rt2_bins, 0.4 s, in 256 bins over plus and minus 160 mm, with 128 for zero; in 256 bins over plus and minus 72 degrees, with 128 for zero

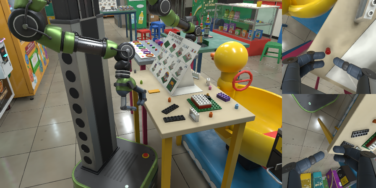R 260 -151 85, 40 15 -90, 28 92 27, 19, tips 0 -19 130, 12 17 131, -12 17 131. L 285 548 39, 0 0 -100, -35 -94 0, 18, tips 0 18 130, 12 -17 130, -12 -17 130. Base. Camera 605 -820 542, -39 80 -46, 90 43 -3

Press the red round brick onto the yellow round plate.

0 128 128 128 128 128 128 217 128 128 128 128 128 128 128 128 128 132 125 113 128 129 129 218 128 128 128 128 128 128 128 128 128 128 128 128
